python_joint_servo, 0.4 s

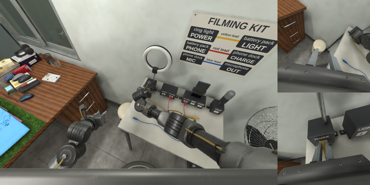R joints 39 -9 -63 42 41 -56 -132, 690 -73 39, 72 -32 -62, -41 -91 0, 11. L joints -10 26 -31 134 23 -67 -159, 434 218 138, 74 -11 -66, -1 -99 15, 34. Torso joints 901. Base. Head 0 52. Camera 126 0 740, 61 0 -79, 0 -100 0
right.servo_j([0.676, -0.159, -1.102, 0.737, 0.716, -0.985, -2.306])
right.gripper.move(0.011)
left.servo_j([-0.172, 0.446, -0.535, 2.331, 0.399, -1.173, -2.772])
left.gripper.move(0.034)
torso.move(0.901)
base.move(0.000, 0.000, 0.000)
head.move(0.001, 0.913)

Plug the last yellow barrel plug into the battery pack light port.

right.servo_j([0.675, -0.160, -1.101, 0.740, 0.716, -0.989, -2.308])
right.gripper.move(0.034)
